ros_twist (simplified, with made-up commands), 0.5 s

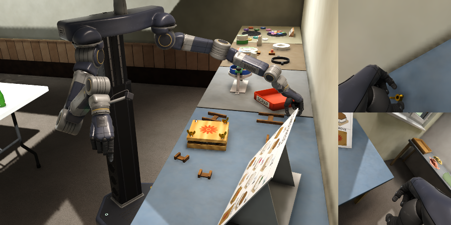R 507 -398 1049, 0 0 -100, 86 -51 0, 17, tips 14 25 124, 15 70 126, 7 44 74, -10 40 66, -22 39 60. L 623 573 896, 1 0 -100, -76 -65 -1, 17, tips 15 -24 124, 15 -70 125, 6 -43 74, -10 -40 66, -21 -39 60. Base. Camera 1378 -848 1658, -70 57 -44, 65 76 -5

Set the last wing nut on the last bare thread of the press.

right_twist: {linear: {x: 0.000, y: 0.000, z: 0.000}, angular: {x: 0.00, y: 0.00, z: 0.00}}
right_gripper: {position: 0.017}
right_thumb: {thumb_x: 0.000, thumb_y: 0.000, thumb_z: 0.000}
right_index: {index_x: 0.000, index_y: 0.000, index_z: 0.000}
right_middle: {middle_x: 0.000, middle_y: 0.000, middle_z: 0.000}
right_ring: {ring_x: 0.000, ring_y: 0.000, ring_z: 0.000}
right_little: {little_x: 0.000, little_y: 0.000, little_z: 0.000}
left_twist: {linear: {x: -0.009, y: 0.028, z: -0.041}, angular: {x: 0.00, y: 0.01, z: 0.01}}
left_gripper: {position: 0.017}
left_thumb: {thumb_x: 0.000, thumb_y: 0.000, thumb_z: 0.000}
left_index: {index_x: 0.000, index_y: 0.000, index_z: 0.000}
left_middle: {middle_x: 0.000, middle_y: 0.000, middle_z: 0.000}
left_ring: {ring_x: 0.000, ring_y: 0.000, ring_z: 0.000}
left_little: {little_x: 0.000, little_y: 0.000, little_z: 0.000}
cmd_vel: {linear: {x: 0.000, y: 0.000}, angular: {z: 0.000}}
